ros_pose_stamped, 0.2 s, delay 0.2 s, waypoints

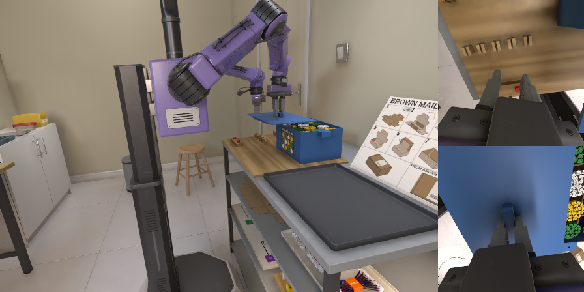R 468 25 208, -3 -2 -100, 100 -2 -3, 15. L 462 273 153, 1 0 -100, -36 -93 0, 34. Base. Camera -6 -997 407, 18 94 -29, 97 -21 -7
right_pose: {position: {x: 0.4682, y: 0.0251, z: 0.2080}, orientation: {x: -0.715, y: -0.699, z: 0.019, w: 0.003}}
right_gripper: {position: 0.0154}
left_pose: {position: {x: 0.4616, y: 0.2733, z: 0.1529}, orientation: {x: 0.983, y: -0.181, z: 0.003, w: 0.000}}
left_gripper: {position: 0.0340}
base: {forward: 0.0000, left: 0.0000, turn_left: 0.000}

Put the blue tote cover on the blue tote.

right_pose: {position: {x: 0.4677, y: 0.0253, z: 0.2096}, orientation: {x: -0.715, y: -0.699, z: 0.019, w: 0.002}}
right_gripper: {position: 0.0000}
left_pose: {position: {x: 0.3596, y: 0.2751, z: 0.1129}, orientation: {x: 0.987, y: -0.160, z: -0.001, w: 0.000}}
base: {forward: 0.0002, left: 0.0000, turn_left: -0.001}
